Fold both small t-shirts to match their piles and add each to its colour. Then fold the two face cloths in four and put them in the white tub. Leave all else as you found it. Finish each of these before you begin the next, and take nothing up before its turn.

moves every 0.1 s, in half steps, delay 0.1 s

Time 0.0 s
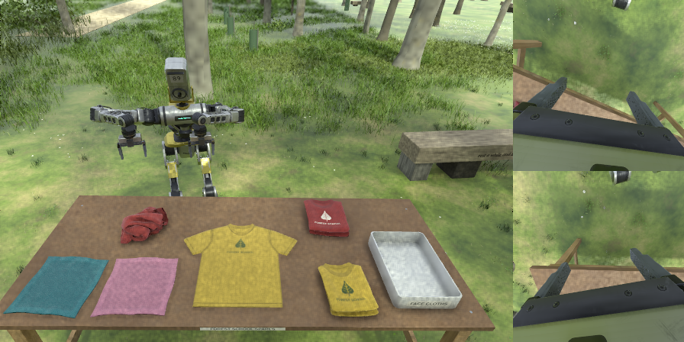C533 R342723624500600500596500528110e286679668 L434722632500600500596500528110e480684685

hold
B501500502
B502500507
B505500515
B507500522
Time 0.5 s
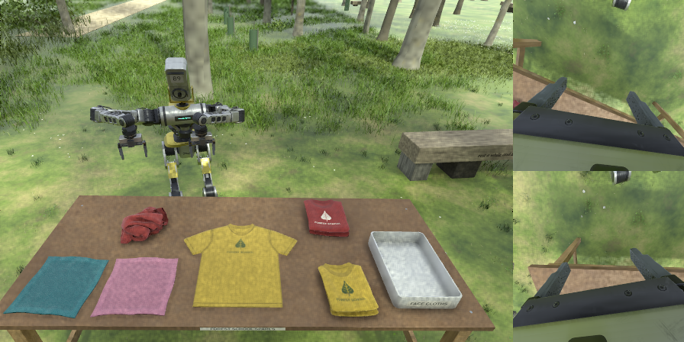C533 R345723622500600500595500530110e288679665 L437722632500600500595500530110e482684687

B510500530
R503500499 L502500501 B512501537
B514501544
B516501550
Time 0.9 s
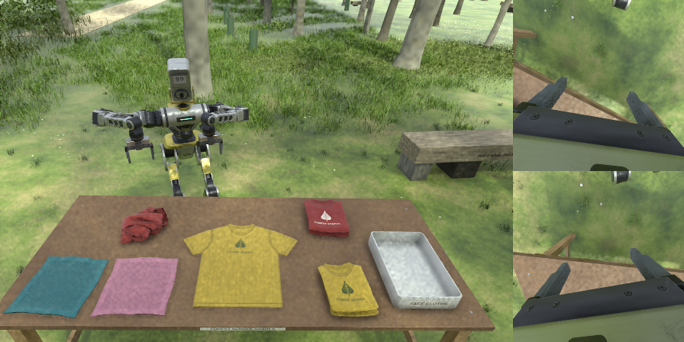C533 R360723614500600500592500540110e299679650 L450722634500600500592500540110e489684692

B519500555
B520501561
B522501566
L501500503 B523502571
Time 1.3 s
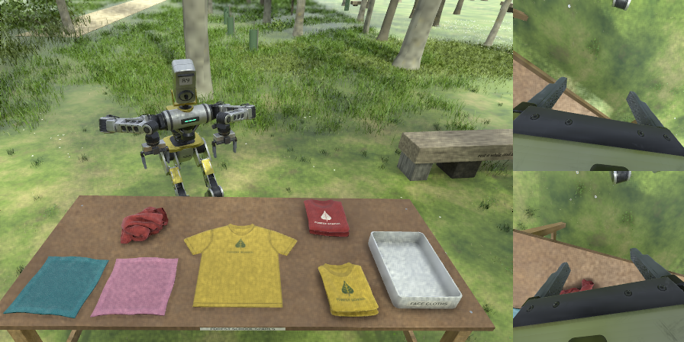C533 R391723602500600500582500557110e320679628 L475722640500600500582500557110e499684703

R502500501 B525502575
B525502579
L502500501 B526502581
B527502583
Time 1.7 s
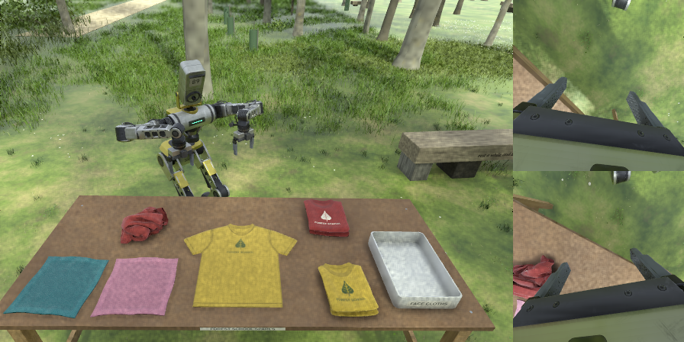C533 R423723597500600500568500573110e352679606 L498722651500600500568500573110e510684721

B528502585
B528502586
B528502585
B528502585
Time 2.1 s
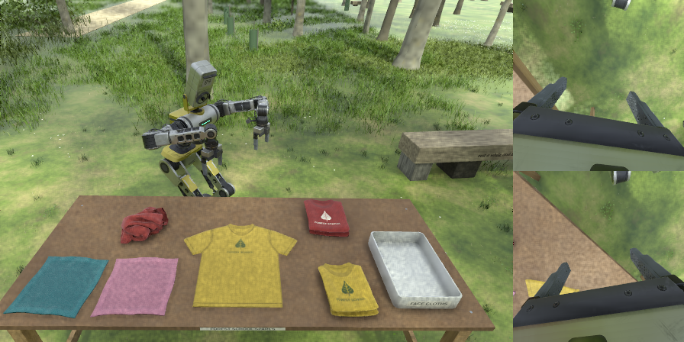C533 R464723600500600500548500588110e393679590 L522722671500600500548500588110e517684742

B527502584
B527502582
B526502579
B525502577
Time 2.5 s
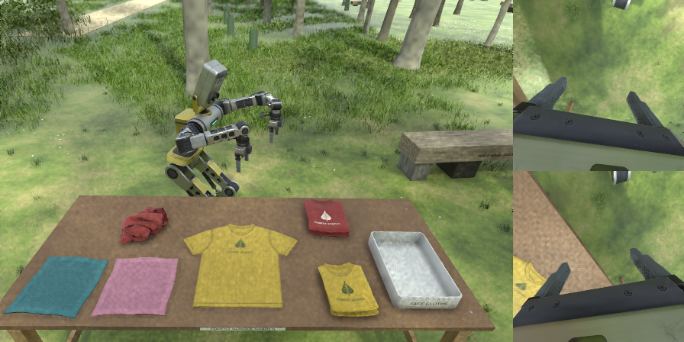C533 R501723613500600500525500597110e435679586 L541722696500600500525500597110e518684763

B524502573
B522501569
B521501563
B519501558
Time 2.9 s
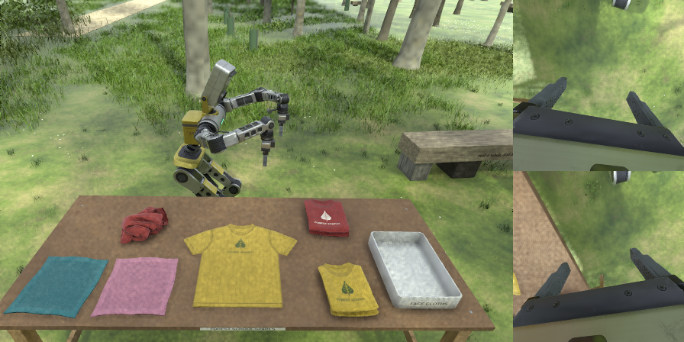C533 R532723632500600500503500600110e470679590 L551722722500600500503500600110e515684780

L501500498 B517501552
B515501547
R499500497 B513501540
B511500533
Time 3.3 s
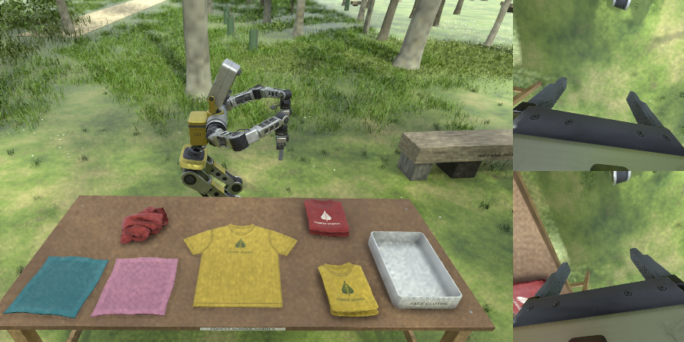C533 R547723647500600500489500599110e493679597 L555722738500600500489500599110e511684792

B508500525
B506500518
R499500497 L499500497 B504500511
hold
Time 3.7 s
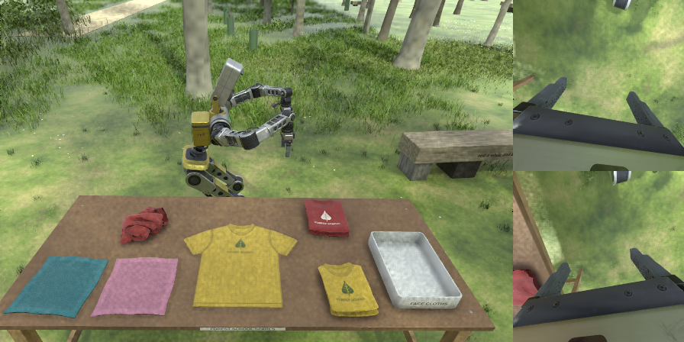C533 R552723652500600500485500599110e502679601 L556722744500600500485500599110e509684796

B501500496
B503500489
B505500483
R500500500 B507500477
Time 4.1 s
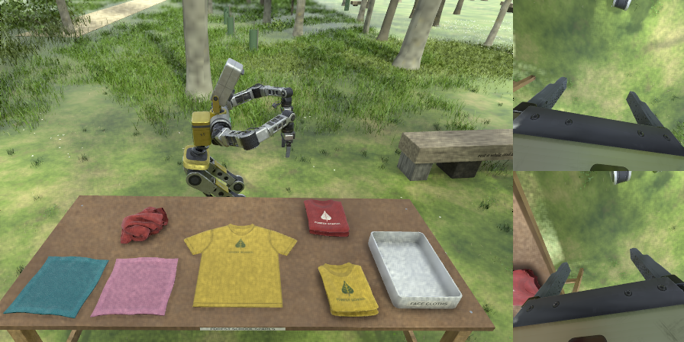C533 R552723648500600500488500599110e500679599 L558722740500600500488500599110e512684794

B509500471
L501500498 B512500464
R501500498 B514499458
B515499453
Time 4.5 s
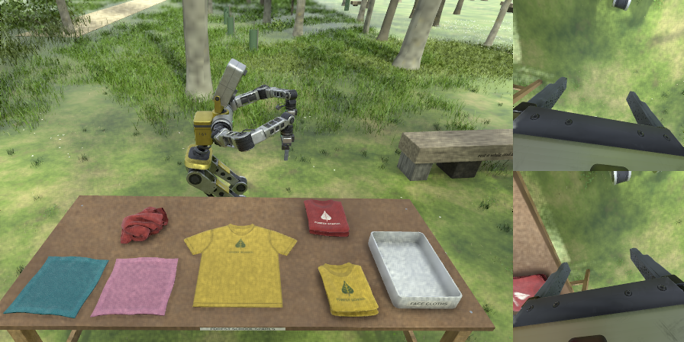C533 R549723638500600500498500600110e493679594 L565722729500600500498500600110e525684787

B516499448
B518499443
B520499437
L501500498 B521499433
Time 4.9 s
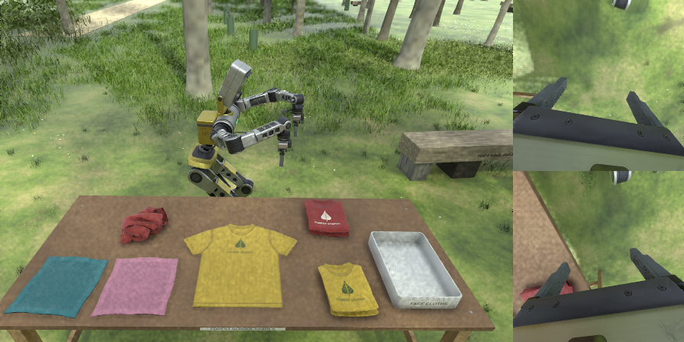C533 R542723618500600500517500599110e480679587 L575722705500600500517500599110e544684772

R498500499 B522499429
B523498426
B525498422
B526498420
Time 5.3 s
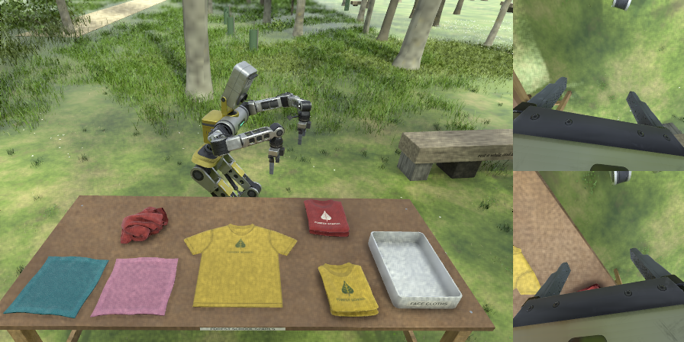C533 R531723601500600500536500593110e462679582 L580722679500600500536500593110e565684747

B526498418
B526498416
B527498414
B527498413
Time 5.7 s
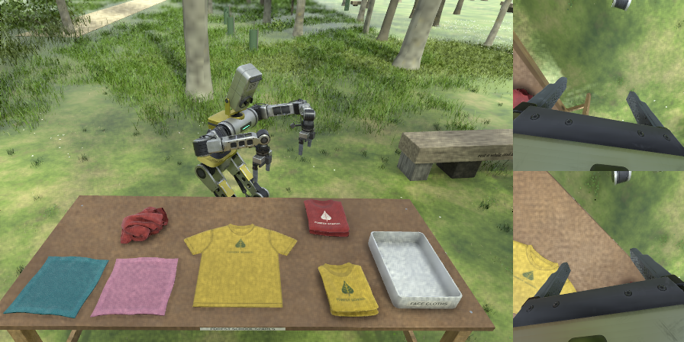C533 R512722582500600500558500582110e441679580 L579722645500600500558500582110e581684716

B527498413
B527498413
B527498414
B527498415
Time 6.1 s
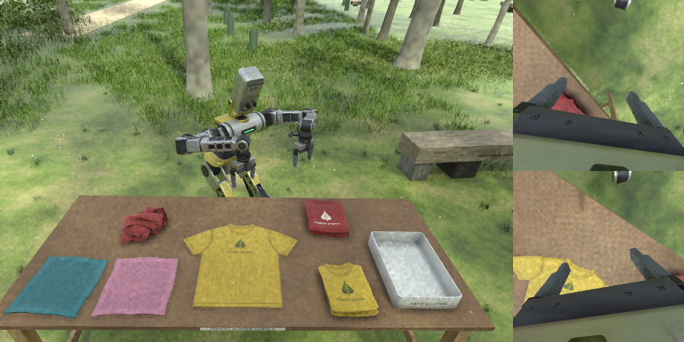C533 R485723566500600500579500562110e419679585 L568722608500600500579500562110e589684679

B527498416
B526498418
B525498421
B524498425
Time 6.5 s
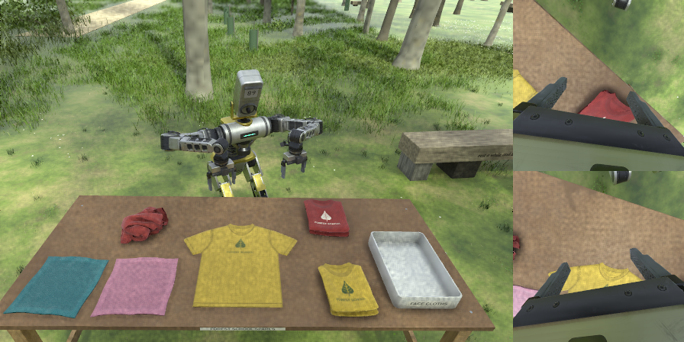C533 R460723560500600500591500541110e400679593 L550722581500600500591500541110e588684644

B523498428
B521499431
B520499435
R500500500 B519499440
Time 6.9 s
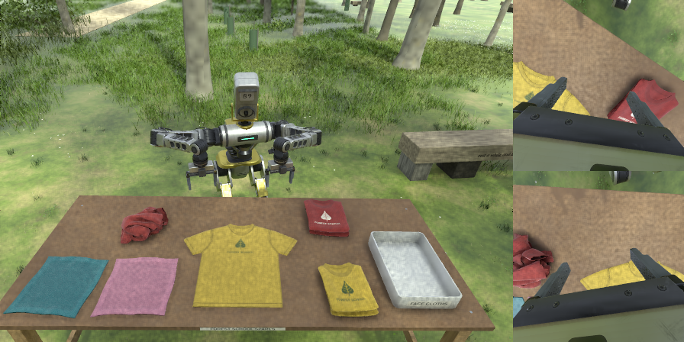C533 R441723559500600500597500524110e386679604 L533722564500600500597500524110e581684615

B517499446
B515499451
R502500501 B514499456
B512500462
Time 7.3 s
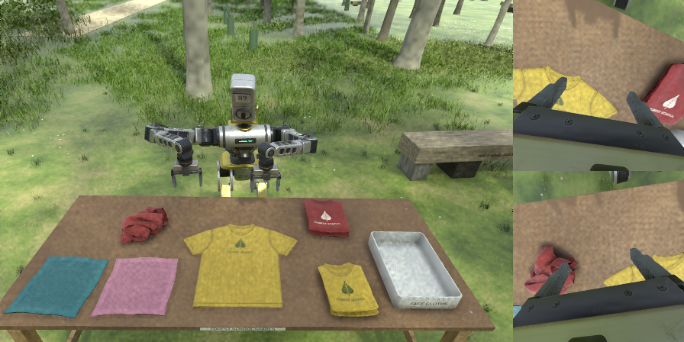C533 R424723561500600500600500508110e377679614 L515722550500600500600500508110e572684596

B510500468
L502500501 B508500474
L502500501 B507500480
B505500487
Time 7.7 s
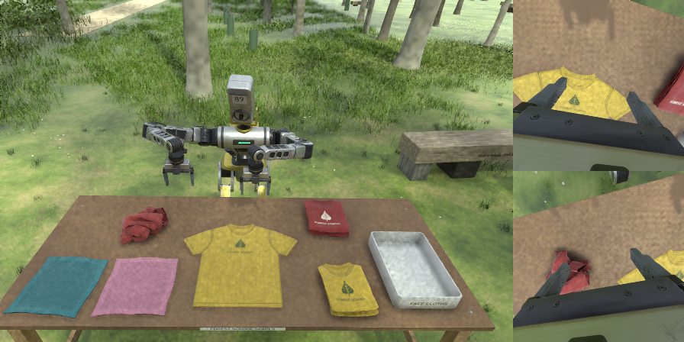C533 R417723563500600500600500502110e374679619 L508722546500600500600500501110e566684585

R503500499 B502500493
B505500498
B514500500
B522500500
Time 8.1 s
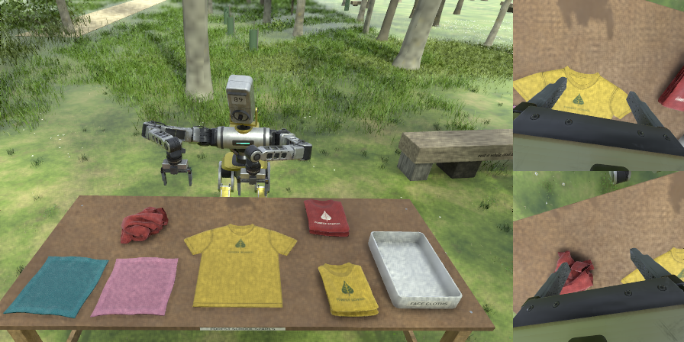C533 R416723561500600500600500500110e373679618 L506722543500600500600500500110e565684582

L501502496 B520500500
hold
hold
hold
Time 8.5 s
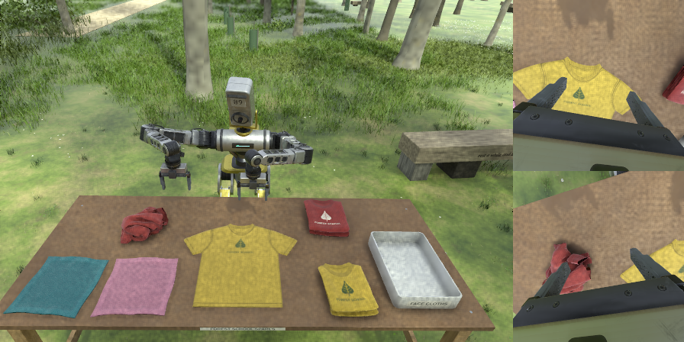C533 R416723555500600500600500500110e373679612 L507722538500600500600500500110e565684577

hold
hold
hold
R517500487500508500496 L508500494500492500496
R535502471500516500488 L518502489500484500488
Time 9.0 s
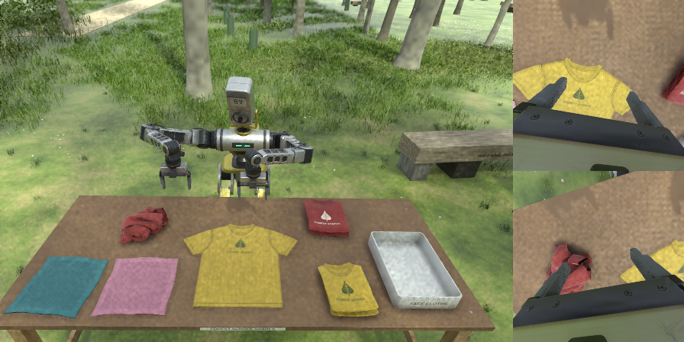C533 R416723555500600500600500500108e374679612 L507722538500600500600500501110e565684577

R552504456500522500500 L529506482500476500500
R561508449500528500492 L534510480500470500492
R566512448500532500500 L537514478500466500500
R563516449500532500492 L535518478500466500492
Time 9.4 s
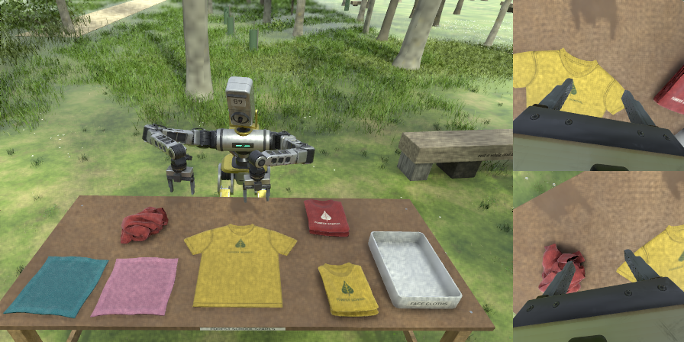C533 R427724546500600500598500482090e384675600 L513723534500600500598500520090e569685578

R558522452498532499500e555488453 L532520479500466500500
R555524453498532499492 L530524480500466500492
R552528458498534499500 L529530482500466500500
R549532461500534500493 L529534482500466500493
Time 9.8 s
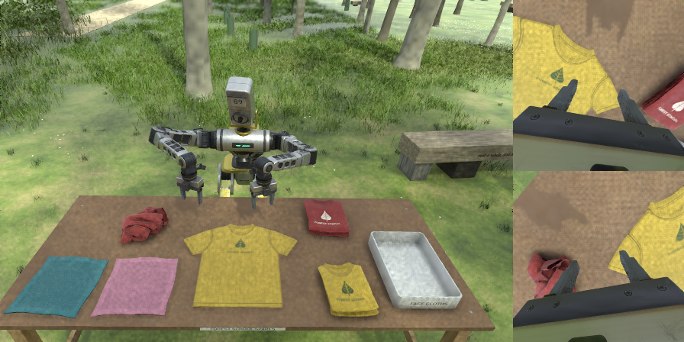C533 R440728535500600500591500459074e395674590 L519728530500600500590500544074e572687578

R543536464500532500500 L526536483500466500500
R541538465498532499492 L524538485500466500492
R538540468498532499500 L523542487500466500500
R535542471500532500493 L521546486500466500493
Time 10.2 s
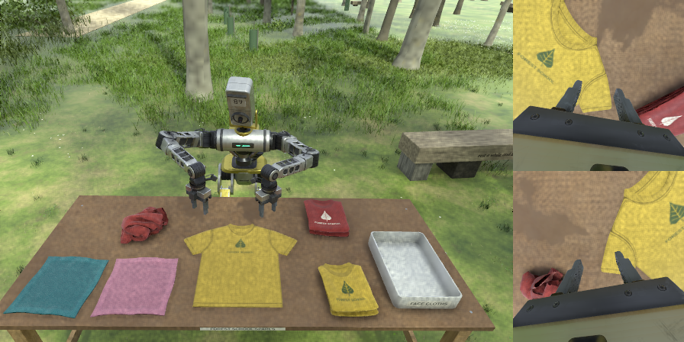C533 R449736528500600500578500438059e405677583 L525736526500600500576500565059e574691578

R532546475500532500500 L521548488500466500500
R528550478498534499493 L518552489500466500493
R525560483498534499500 L516562490500468500500
R520570485500530500497 L513570492500470500497
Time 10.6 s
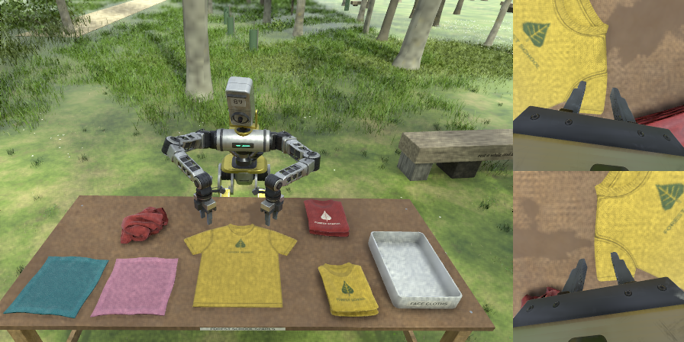C533 R456747522500600500561500420045e412682578 L529747524500600500557500582045e576697578

R514564490500524500500 L511562493498476499500
R508546494500516500500e513518492 L506546496498484499500
R503524499e504504499 L501524498500492500500
L500508500
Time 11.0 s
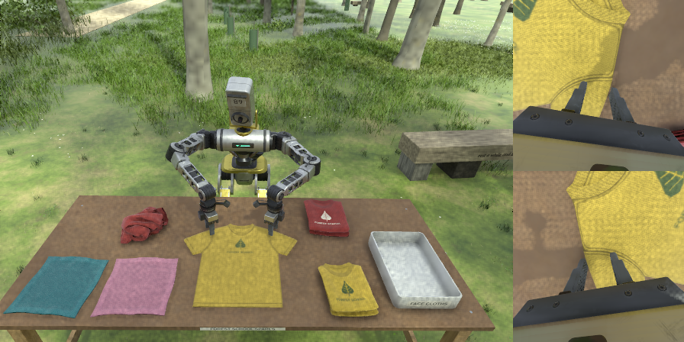C533 R458759521500600500547500412042e415687576 L531759522500600500544500590042e577701578

hold
hold
L500500500
R498502499 L500502500
R498506499 L500506500
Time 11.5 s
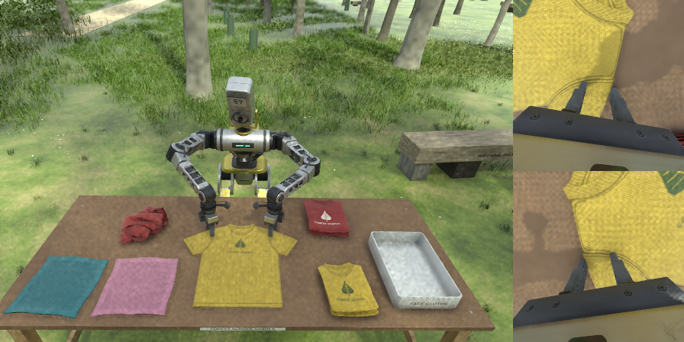C533 R458759521500600500548500412042e415687576 L531759522500600500543500590042e577701578

R500508500 L500508500
R500508500 L500506500
R500508500 L500506500
R500510500 L500508500
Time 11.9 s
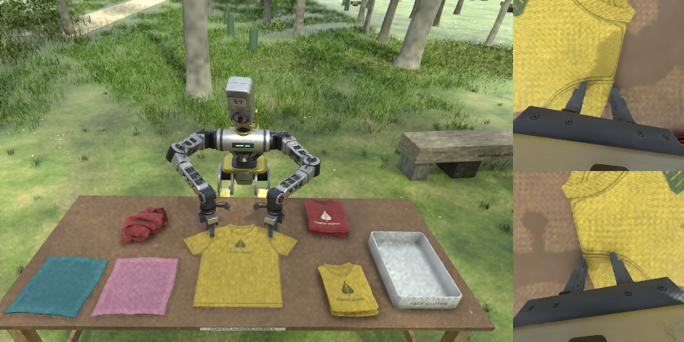C533 R458761521500600500548500412042e415687576 L531760522500600500543500590042e577702578

R500510500 L500508500
R500508500 L500506500
R500508500 L500506500
R500510500 L500508500
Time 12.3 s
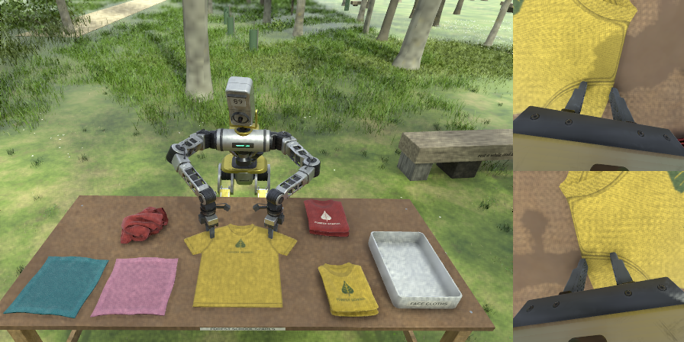C533 R458762521500600500548500412042e415688576 L531762522500600500543500590042e577703578

R500510500 L500508500
R499510502500500500490 L500510500500500500490
R499510502500500500490 L500510500500500500490
R499510502502500501503
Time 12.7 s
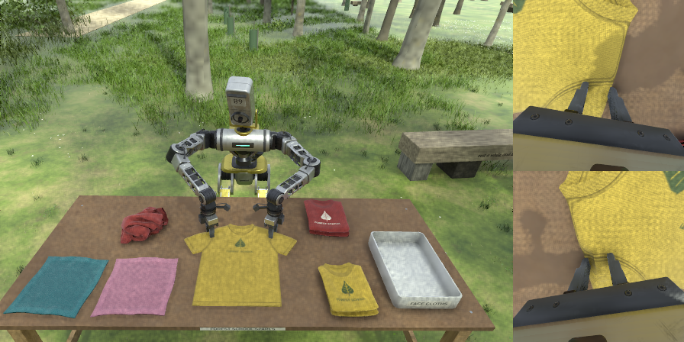C533 R458762521500600499548499412035e415688576 L531762522500600499543501590032e577703578

L502508501503500499503
R500510500502500501490 L502510501503500499494
R500510500502500501490
hold
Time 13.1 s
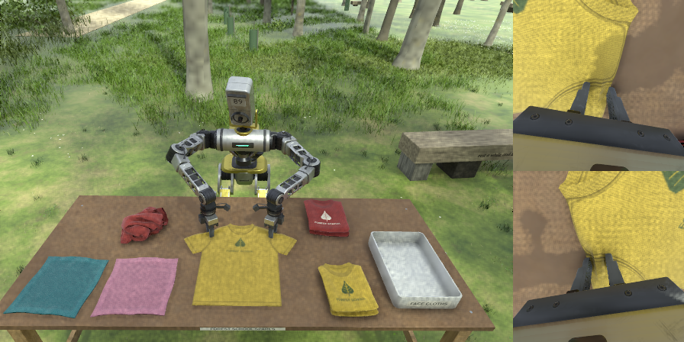C533 R458762520500600499547499412025e415688576 L531762522500600499543501590032e577703578

R497510501502500501503
hold
hold
R499510502502500501490 L501512503503500499491
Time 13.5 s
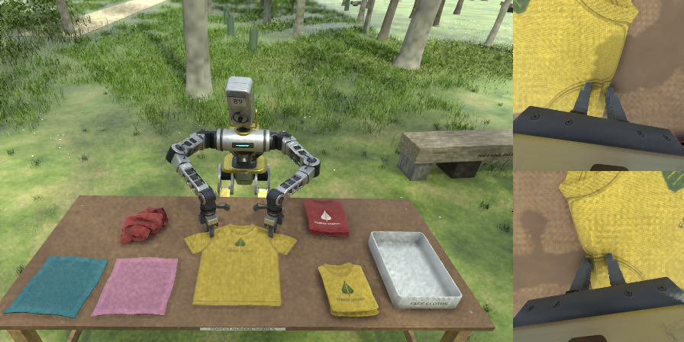C533 R458762521501600499548499412028e415688576 L531762522500600499543501590027e577703578

R499510502502500501490
L501510503503500499503
R497510501
R497510501501500503493 L502512501503500499490
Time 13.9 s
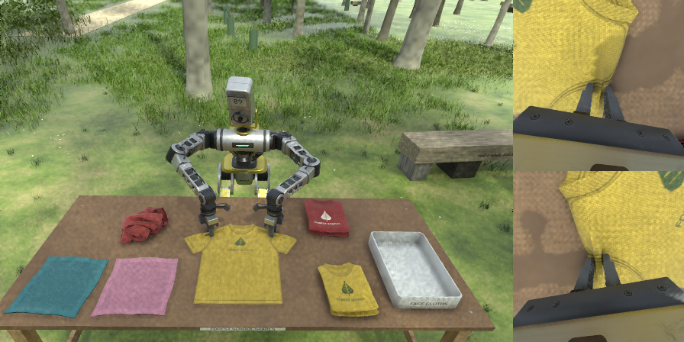C533 R458762521501600499548499412018e415688576 L531762522500600499543501590021e577703578

L502510501503500499490
hold
hold
R497510501502500501495 L503512503503500499496
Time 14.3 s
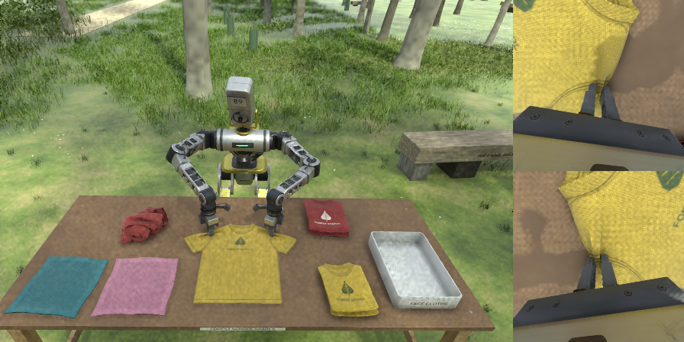C533 R458762521500600499548499412012e415688576 L531762522500600499543501590012e577703578

hold
R497510501502502501503 L503510503
hold
R501502498500500500500 L501502498500500500500
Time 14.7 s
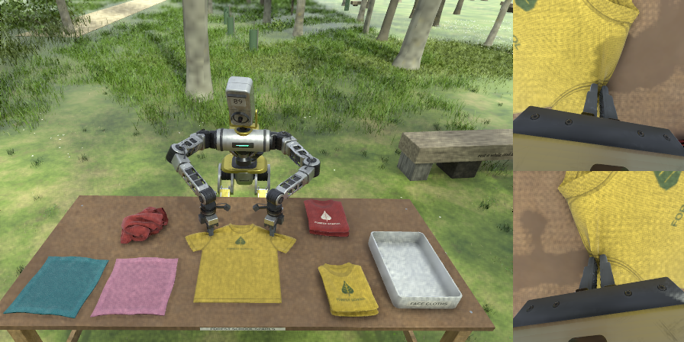C533 R458762521500600499547499412007e415688576 L531762522500600499543501590006e577703578

R501502498500498500500
hold
L500502500500500500503
hold
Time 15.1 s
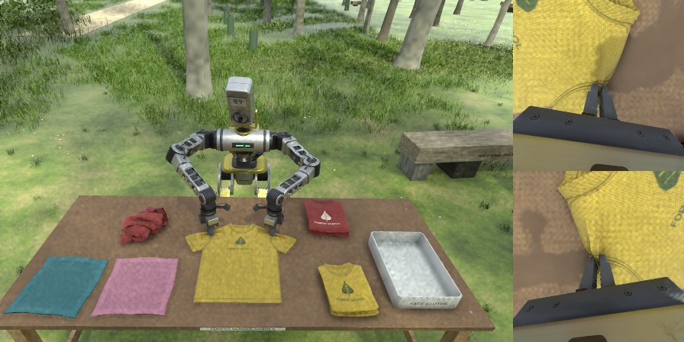C533 R459762520501600499548499412008e415688576 L531762522499600499544501590008e577703578

R498502499500500500495 L502502501500500500495
hold
hold
R500502500
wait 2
R499482504501506498500 L501484503501494503500
